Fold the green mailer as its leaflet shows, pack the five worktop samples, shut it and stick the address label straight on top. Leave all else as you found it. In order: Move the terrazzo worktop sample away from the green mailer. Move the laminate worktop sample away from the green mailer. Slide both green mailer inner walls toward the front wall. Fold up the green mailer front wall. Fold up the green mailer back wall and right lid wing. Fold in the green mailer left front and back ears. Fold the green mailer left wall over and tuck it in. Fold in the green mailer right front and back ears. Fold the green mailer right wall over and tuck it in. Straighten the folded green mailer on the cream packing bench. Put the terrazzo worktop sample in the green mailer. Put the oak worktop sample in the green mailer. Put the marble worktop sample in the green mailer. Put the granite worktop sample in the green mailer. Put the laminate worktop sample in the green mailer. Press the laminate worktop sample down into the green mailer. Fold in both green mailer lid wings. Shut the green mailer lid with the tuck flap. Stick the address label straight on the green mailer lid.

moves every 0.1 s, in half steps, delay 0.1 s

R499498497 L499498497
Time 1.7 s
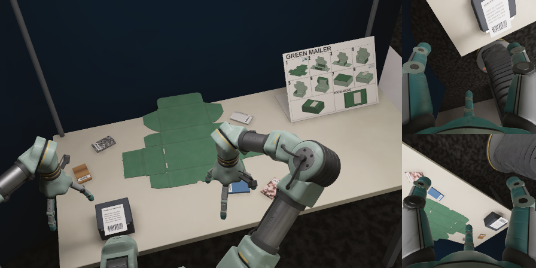C545 R508782466500600500405500469142t500418647i571541647m429541647e555698419 L380788464500600500595500531142t500582647i571459647m429459647e341739406

hold
R504496497
R512494497502502501500
R523492498502504501500
R532492498504506502500
R542490500504508502500
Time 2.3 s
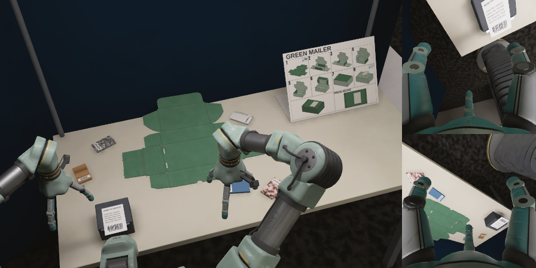C545 R510781466499600500405500470142t500418647i571541647m429541647e557699417 L380789464500600500595500531142t500582647i571459647m429459647e341739406

R550492497505510503500
R557492496505510503500
R565494493505510504500
R569498491505512504500
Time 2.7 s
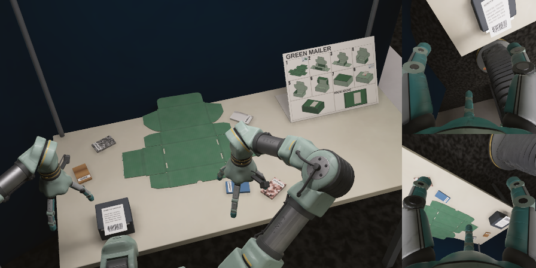C545 R519780466498600503403498476142t500418647i571541647m429541647e565702410 L380788464500600500595500531142t500582647i571459647m429459647e341739406

R572504488504512506500
R574510484504512506500
R570516482503510508500e555550459
R567524481500510509500e557560463
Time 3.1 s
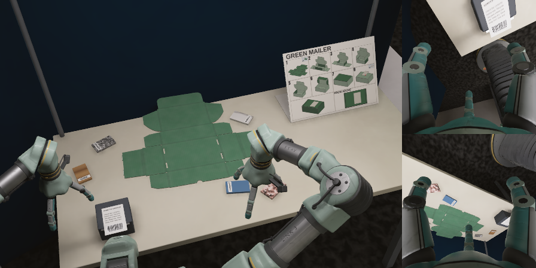C545 R531782464494600506402495482142t500418647i571541647m429541647e574708402 L380788464500600500595500531142t500582647i571459647m429459647e341739406

R559534477499508511500e556568467
R552542478498506513500e553576472
R542550478498502514500e549582477
R529558481498498514500e544590486
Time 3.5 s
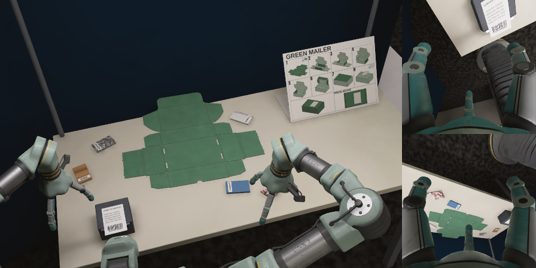C545 R542788461486599506402487487142t500418647i571541647m429541647e584721395 L381788464500600500595500531142t500582647i571459647m429459647e341739406

R515562483496494514500e537592496
R500566487496492514500e532600506
R486568491496488514500e523598517
R473568496496484514500e516598527
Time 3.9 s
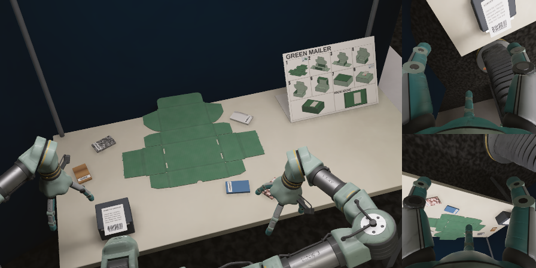C545 R544799459477597504404478484142t500418647i571541647m429541647e590737394 L380788464500600500595500531142t500582647i571459647m429459647e341739406

R461564499497478512500e506594538
R449558505498474510500e501594549
R441552507498472508500e491586560
R434544513500470504500
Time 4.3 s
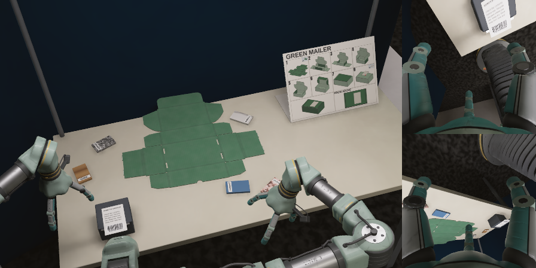C545 R537811459470595498409470473142t500418647i571541647m429541647e591752401 L380788464500600500595500531142t500582647i571459647m429459647e341739406

R431538516500468500500
R428530517503466499500e469554578
R429522519504466497500e463538578 Le504498502
R433514519505466494500e461522577
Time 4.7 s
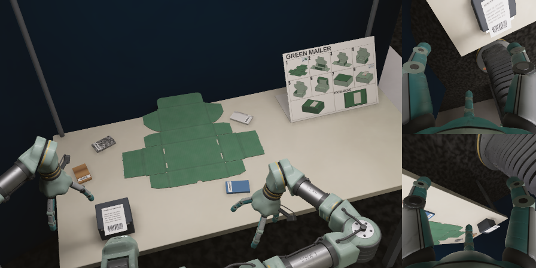C545 R524818463470595492417470453142t500418647i571541647m429541647e587762413 L380788464500600500595500531142t500582647i571459647m429459647e341739406

R435508520507466490500e456514579
R438498524508464488500e454504578
R445494523509468486500e456494570
R452490522510470487500e457484564
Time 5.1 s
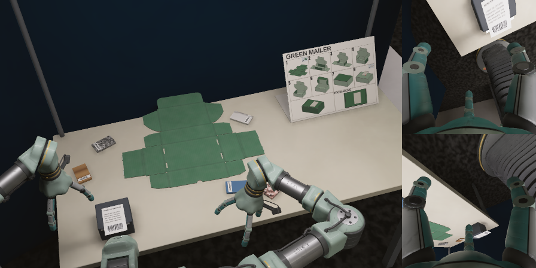C545 R514819467478597490426477436142t500418647i571541647m429541647e579763425 L380788464500600500595500531142t500582647i571459647m429459647e341739406

R459486521511472485500e457478559
R466484519511474485500e459474554
R472482518510478485500e460472547 Le505500504
R476482517510480485500e463470540
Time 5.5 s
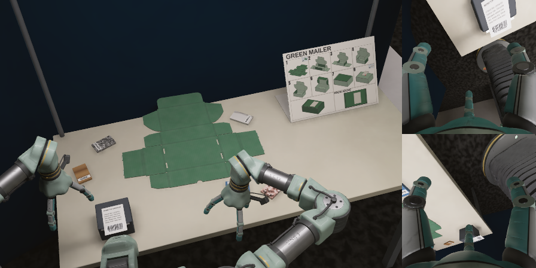C545 R509818470487599493435486425142t500418647i571541647m429541647e573759434 L380788464500600500595500531142t500582647i571459647m429459647e341739406

R482482516510484485500e466470535
R487480514509486486500e471474528
R490482511508488488500e476474522
R491484509507490490500
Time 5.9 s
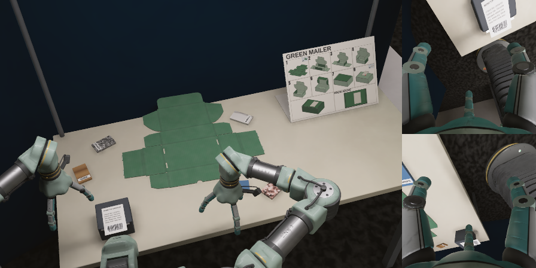C545 R506815474496600497442495419142t500418647i571541647m429541647e568754438 L380788464500600500595500531142t500582647i571459647m429459647e341739406

R493488506505492494500
R495490502503496495500
hold
R498496499
